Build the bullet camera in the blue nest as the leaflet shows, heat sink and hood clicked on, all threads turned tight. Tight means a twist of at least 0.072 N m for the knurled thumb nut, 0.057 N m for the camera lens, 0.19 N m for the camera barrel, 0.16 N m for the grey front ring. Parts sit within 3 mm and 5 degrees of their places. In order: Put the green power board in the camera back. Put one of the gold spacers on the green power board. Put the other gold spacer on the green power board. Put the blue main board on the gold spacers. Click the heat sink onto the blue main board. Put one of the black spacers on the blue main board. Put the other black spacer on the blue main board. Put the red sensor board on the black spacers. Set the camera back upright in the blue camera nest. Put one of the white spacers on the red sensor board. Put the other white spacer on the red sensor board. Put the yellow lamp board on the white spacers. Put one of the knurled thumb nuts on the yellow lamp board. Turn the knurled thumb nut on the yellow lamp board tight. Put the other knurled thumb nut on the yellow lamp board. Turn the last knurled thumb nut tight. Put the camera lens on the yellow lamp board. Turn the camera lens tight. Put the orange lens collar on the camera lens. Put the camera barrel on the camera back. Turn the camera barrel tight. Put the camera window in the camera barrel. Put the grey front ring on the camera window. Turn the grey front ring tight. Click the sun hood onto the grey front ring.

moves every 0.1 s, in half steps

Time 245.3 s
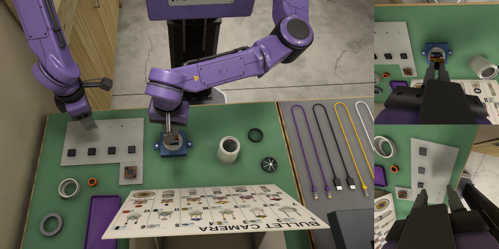C562 R427671343500600500460500591050e418556402 L486672333500600500599500485013e561623371

L500500500502658500500
L500500500502658500500e491538511
L500500500500658500500
L500500500500650500500e491534511
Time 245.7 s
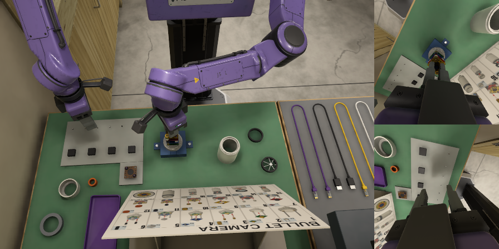C562 R427671343500600500460500591050e418556402 L486672333500600500551500414013e559629373

L500500502500610500500
L500500500500562500500
hold
hold
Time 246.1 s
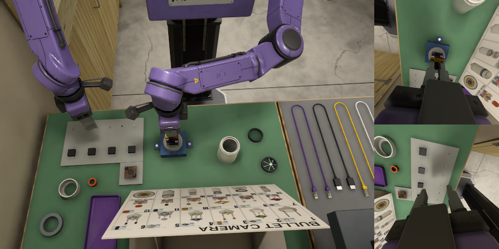C562 R427671343500600500460500591050e418556402 L486672333500600500505500400013e558632373

L502500500500502500500
hold
hold
L500500500500450500510
L500498500500402500500e506480494
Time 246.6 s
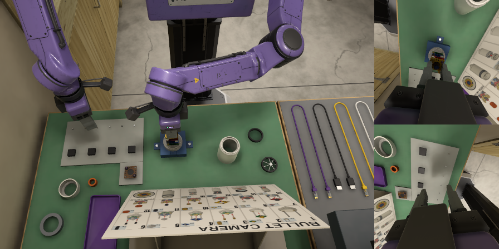C562 R427671343500600500460500591050e418556402 L486672333500600500516500401023e558631373

L502498500500362500500
L502498500500348500500e508472492
L500498500500344500500
L500500502500342500500e506472494
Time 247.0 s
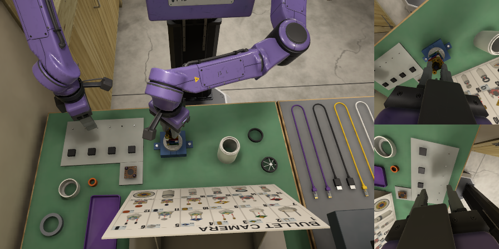C562 R427671343500600500460500591050e418556402 L486672333500600500584500446023e560627372

L500500500500342500500
L500500500500342500500e508468496
L500500500500342500500e506466496
L500498500500342500500e502470496
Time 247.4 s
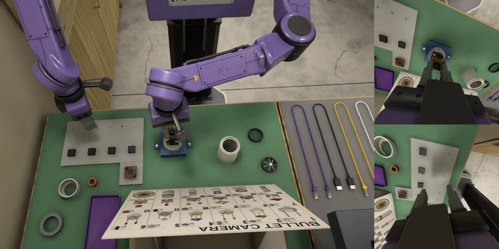C562 R427671343500600500460500591050e418556402 L486672333500600500598500519023e561621371

L500498500500340500500
L500500500500340500500e498464496
L502500500500342500500
L502500500500342500500e498466498
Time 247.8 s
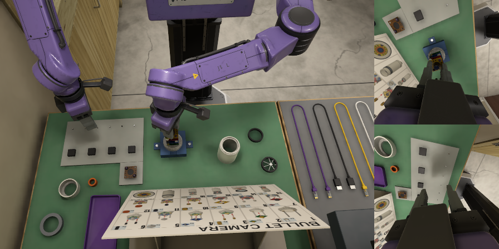C562 R427671343500600500460500591050e418556402 L486672333500600500537500593023e561615371

L502498500500342500500
L500498502500342500500e494462500
L500498500500342500500
L500500502500342500500e492464502
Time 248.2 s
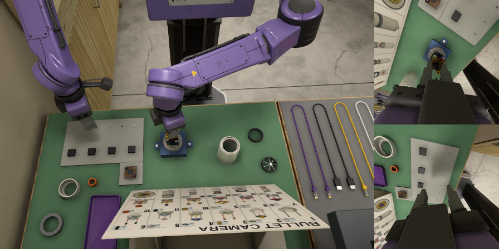C562 R427671343500600500460500591050e418556402 L486672333500600500462500592023e561609371

L500500500500342500500
L500500500500342500500e490462507
L500498500500342500500
L500498500500342500500e486460509
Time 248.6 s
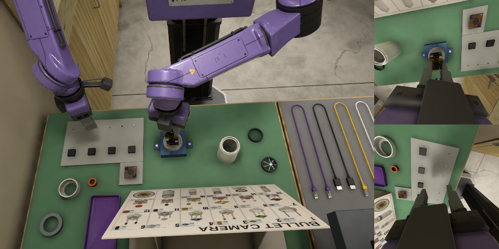C562 R427671343500600500460500591050e418556402 L486672333500600500404500529023e559602372

L500498500500342500500
L502500500500358500484e486466509
L502500500500436500500
L500500500500530500500e506510498
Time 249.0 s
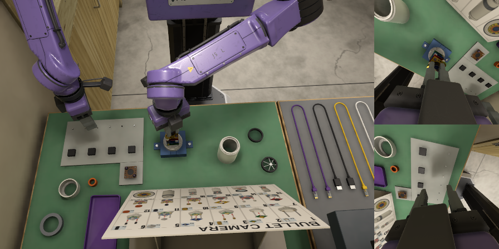C562 R427671343500600500460500591050e418556402 L486672333500600500410500456013e557596373

L500502500500604500500
L500502500500638500500e515542489
L500502500500648500500
L500502500500650500500e514544491
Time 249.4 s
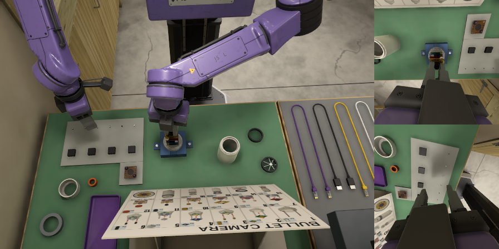C562 R427671343500600500460500591050e418556402 L486672333500600500404500527013e559601372

L500502500502650500500
L500502500502650500500e510542495
L500502500500650500500e510544495
L500502500500650500500
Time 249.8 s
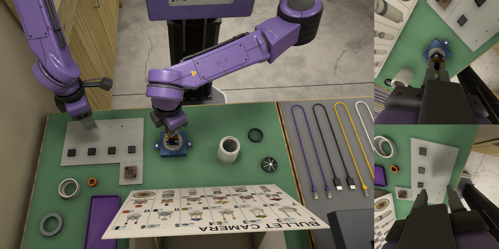C562 R427671343500600500460500591050e418556402 L486672333501600500447500585013e560608371

L500502500500650500500e504542496
L500502500502650500500
L500502500502650500500e500540500
L500502500500650500500
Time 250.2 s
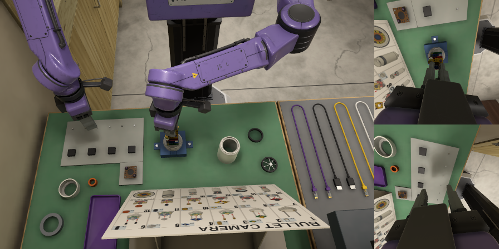C562 R427671343500600500460500591050e418556402 L486672333501600500537499593013e561614371

L500502500500650502500e504542502
L500502500500650502500
L500502500502652500500e496540504
L500502500500652500500
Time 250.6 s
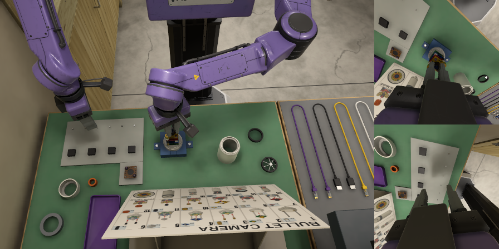C562 R427671343500600500460500591050e418556402 L486672333500600500594500535013e561619371

L500502500500650500500e496538506
L500502500500648500500
L500502500500634500500e494532506
L500502500500620500500
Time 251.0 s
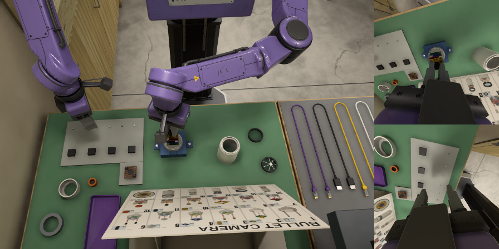C562 R427671343500600500460500591050e418556402 L486672333500600500590500457013e560624372

L500502500500606500500e496526506
L500502500500596500500
L500502500500568500500
L500502500500540500500
